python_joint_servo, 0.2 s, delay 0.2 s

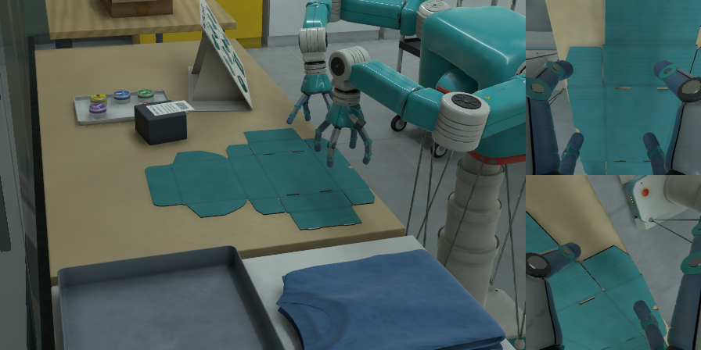R joints 83 59 -76 111 -81 73 139, 422 -157 862, -6 22 -97, -31 92 23, 79, tips 0 -50 123, 95 0 110, 0 42 122, -96 0 108. L joints 82 48 -60 98 -90 99 112, 477 170 916, 1 0 -100, 70 71 1, 105, tips 0 59 123, 59 0 123, 0 -59 123, -59 0 123. Torso joints 354. Base. Camera 1047 1610 1629, -23 -86 -45, -97 25 2
right.servo_j([1.445, 1.025, -1.319, 1.940, -1.409, 1.273, 2.427])
right.gripper.move(0.079)
right.move_thumb(0.000, -0.050, 0.123)
right.move_index(0.095, 0.000, 0.110)
right.move_middle(0.000, 0.042, 0.122)
right.move_ring(-0.096, 0.000, 0.108)
left.servo_j([1.425, 0.841, -1.049, 1.717, -1.577, 1.729, 1.951])
left.gripper.move(0.105)
left.move_thumb(0.000, 0.059, 0.123)
left.move_index(0.059, 0.000, 0.123)
left.move_middle(0.000, -0.059, 0.123)
left.move_ring(-0.059, 0.000, 0.123)
torso.move(0.354)
base.move(0.000, 0.000, 0.000)

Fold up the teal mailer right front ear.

right.gripper.move(0.053)
right.move_thumb(0.000, -0.036, 0.117)
right.move_index(0.097, 0.000, 0.108)
right.move_middle(0.000, 0.029, 0.112)
right.move_ring(-0.096, 0.000, 0.109)
left.servo_j([1.506, 0.556, -1.120, 1.344, -1.651, 1.684, 1.867])
